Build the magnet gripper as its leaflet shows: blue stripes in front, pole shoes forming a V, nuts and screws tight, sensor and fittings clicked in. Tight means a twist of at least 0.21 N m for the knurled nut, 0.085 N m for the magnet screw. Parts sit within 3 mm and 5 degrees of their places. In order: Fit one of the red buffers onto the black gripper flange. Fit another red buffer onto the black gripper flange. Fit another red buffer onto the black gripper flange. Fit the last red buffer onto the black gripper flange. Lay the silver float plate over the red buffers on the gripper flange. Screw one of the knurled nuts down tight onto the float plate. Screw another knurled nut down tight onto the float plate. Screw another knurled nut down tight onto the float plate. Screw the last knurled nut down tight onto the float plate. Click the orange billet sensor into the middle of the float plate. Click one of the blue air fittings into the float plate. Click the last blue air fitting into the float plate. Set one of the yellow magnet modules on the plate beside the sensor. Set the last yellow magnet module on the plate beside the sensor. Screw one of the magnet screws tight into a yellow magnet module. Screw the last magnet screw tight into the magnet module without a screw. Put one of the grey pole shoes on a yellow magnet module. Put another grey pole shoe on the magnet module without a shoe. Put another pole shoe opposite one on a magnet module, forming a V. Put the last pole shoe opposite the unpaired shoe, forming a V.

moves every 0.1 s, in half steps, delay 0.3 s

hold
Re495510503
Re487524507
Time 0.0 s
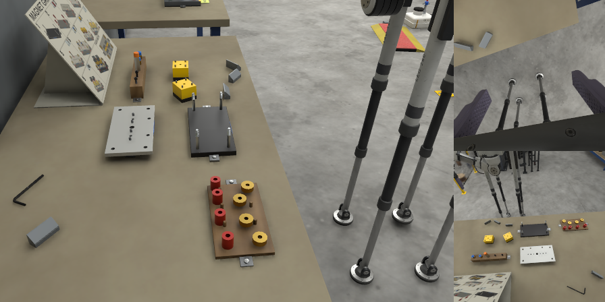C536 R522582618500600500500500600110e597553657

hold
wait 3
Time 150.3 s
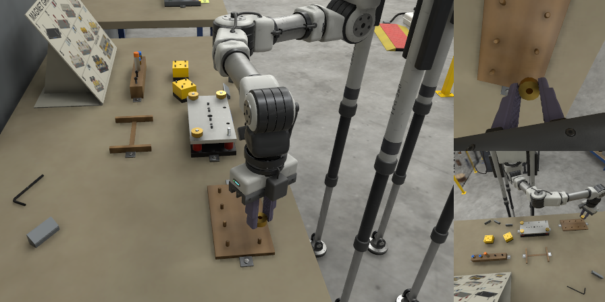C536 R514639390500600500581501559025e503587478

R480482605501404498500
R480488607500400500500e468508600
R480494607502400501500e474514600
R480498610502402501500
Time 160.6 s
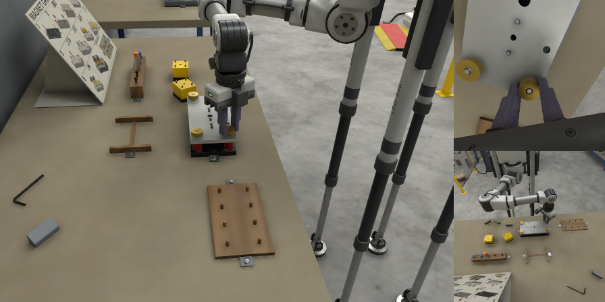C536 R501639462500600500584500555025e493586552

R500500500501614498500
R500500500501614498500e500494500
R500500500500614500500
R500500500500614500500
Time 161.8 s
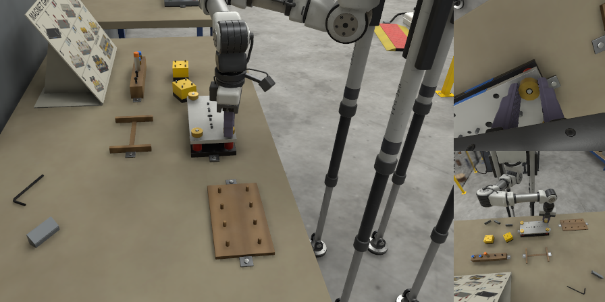C536 R501639462500600500478500402025e494578551

R500502500500570500500
hold
hold
hold
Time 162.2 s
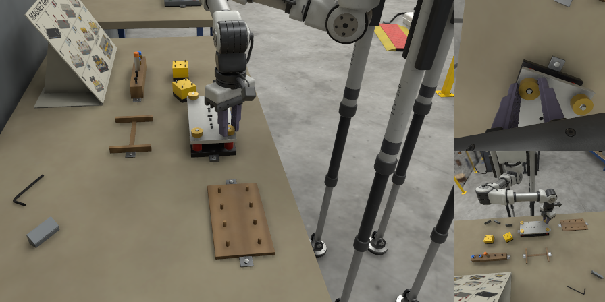C536 R501639462500600500418500443025e495574551

hold
R500498500
hold
hold
hold
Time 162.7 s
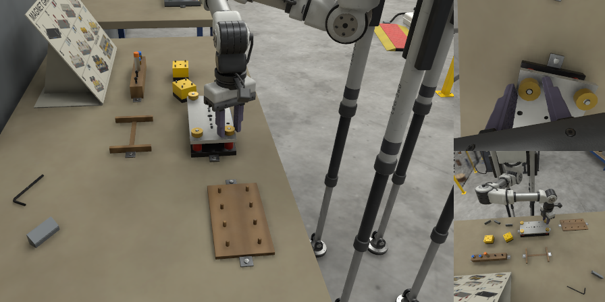C536 R501639462500600500415500448035e495574551

R500500500500458500500
R500500500500414500500e496522502
R500500500498388499500
R500502500500386500500
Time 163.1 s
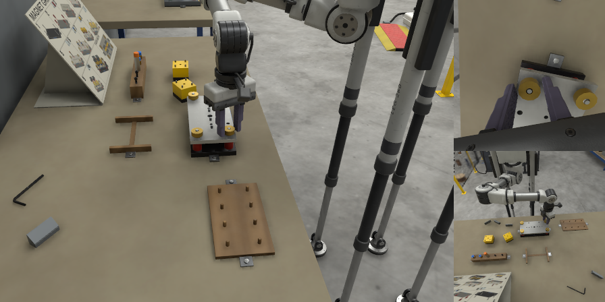C536 R501639462500600500415500447035e495574551

R500500500500386500500
R500500500500386500500
R500500500500388500500
R500500500499388502500
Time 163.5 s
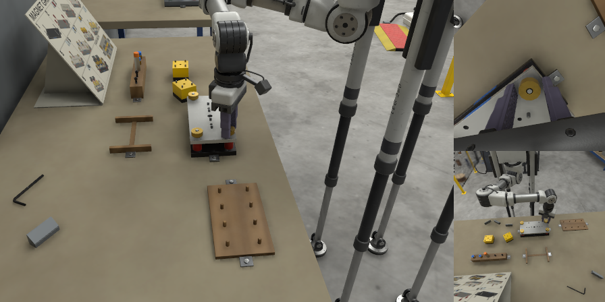C536 R501639462500600500475500403035e494578552

R500500500499386502500e498518499
R500500500500386500500
R500500500500386500500
R498500499500388500500
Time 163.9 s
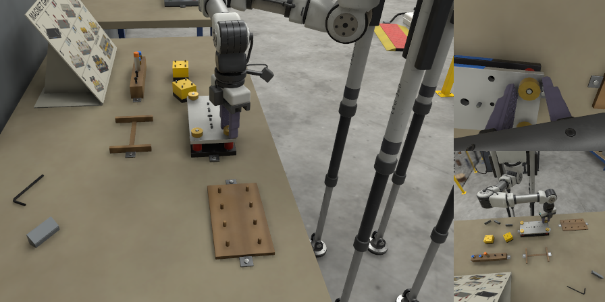C536 R501639462500600500551500414035e494580551

R500500500500388500500
R500500500500386500500e498518499
R500500500500386500500
R500500500500386500500
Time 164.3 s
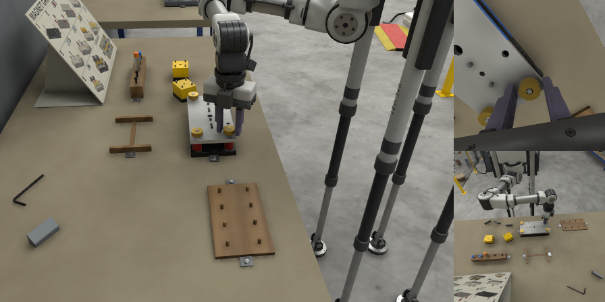C536 R501639462500600500597500475035e494583551

R500500500500386500500
R500500500500386500500
R500500500500388500500
R500500500500388500500
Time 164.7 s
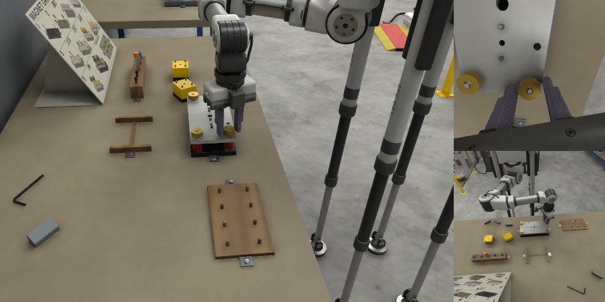C536 R501639462500600500586500551035e493586551

R500500500500386500500
R500500500500386500500
R500500500500388500500e499518502
R500500500500394500500
